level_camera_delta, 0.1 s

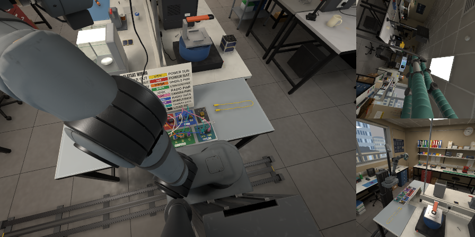R -47 79 371, 73 7 68, -57 -49 66, 15. Base. Camera 1708, 0 89 46, 100 0 0

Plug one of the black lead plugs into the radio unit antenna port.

R501500501500500500495 B500498500
